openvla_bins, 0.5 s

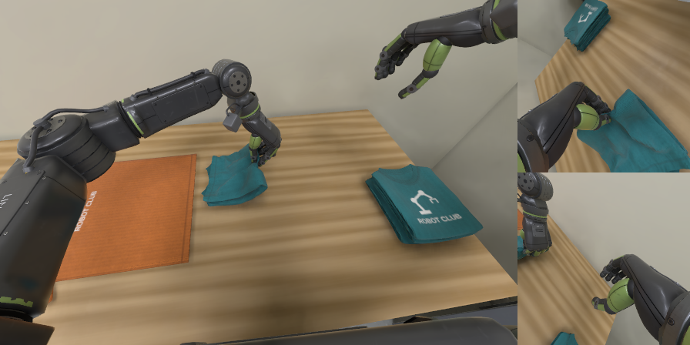R 266 -179 402, -9 48 87, -48 -78 39, 44, tips 15 17 125, 21 76 125, 4 77 126, -13 77 122, -27 79 109. L -2 -33 556, -24 62 75, -97 -18 -16, 0, tips 14 -38 126, 21 -53 126, 4 -52 127, -13 -47 122, -28 -49 109. Base. Head -5 50. Camera 506, 0 -64 -77

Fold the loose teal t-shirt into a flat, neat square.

128 128 128 128 128 128 117 128 128 128 128 128 128 128 128 128 128 128 128 128 128 128 103 106 103 128 137 120 0 128 128 128 128 128 128 128 128 128 128 128 128 128 128 128 128 128 128 128 128
